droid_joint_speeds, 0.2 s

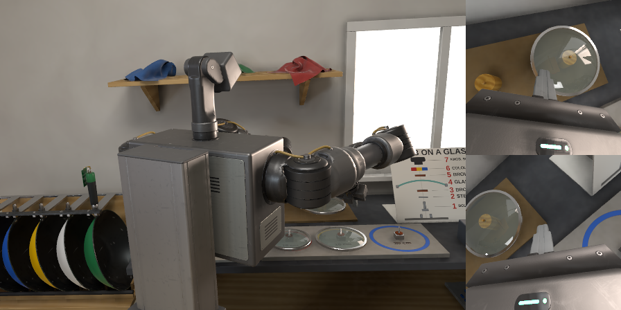R joints 94 23 -116 81 -45 -26 -33, 731 -208 892, 63 -1 -77, -3 -100 0, 0. L joints 91 -4 -114 60 -52 -23 -27, 734 12 893, 63 -2 -77, -2 -100 0, 0. Torso joints 717. Base. Camera -729 -557 1497, 82 51 -26, 51 -86 -5

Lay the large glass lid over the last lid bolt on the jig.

[-0.10, -0.48, -0.13, -1.07, 0.32, 0.63, -0.52, 1.00, -0.09, -0.07, -0.09, -0.70, 0.14, 0.25, -0.27, 1.00, 0.002, 0.000, 0.000, 0.00]
